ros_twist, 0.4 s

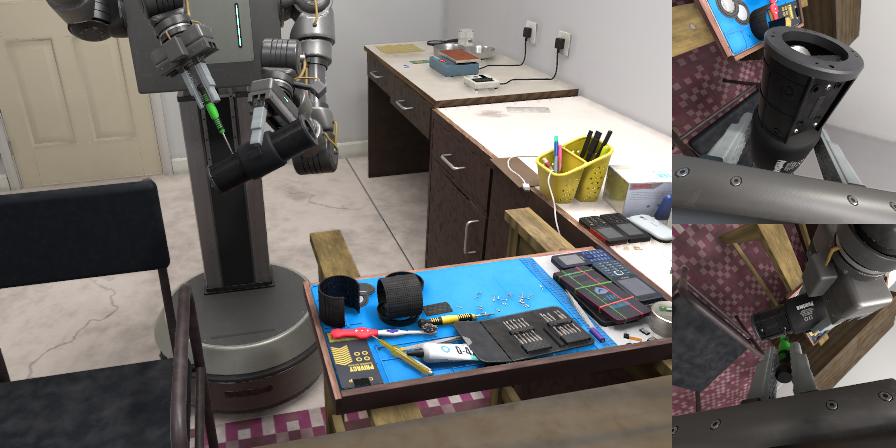R 511 1 320, 43 33 -84, 25 85 47, 16. L 571 98 234, 72 -24 -65, 50 -46 73, 69. Camera 1620 47 611, -88 15 -46, 18 98 -3

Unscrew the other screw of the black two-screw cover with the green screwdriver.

right_twist: {linear: {x: -0.001, y: -0.005, z: -0.001}, angular: {x: -0.96, y: -0.65, z: 1.72}}
right_gripper: {position: 0.000}
left_twist: {linear: {x: 0.000, y: 0.000, z: 0.000}, angular: {x: 0.00, y: 0.00, z: 0.00}}
left_gripper: {position: 0.050}
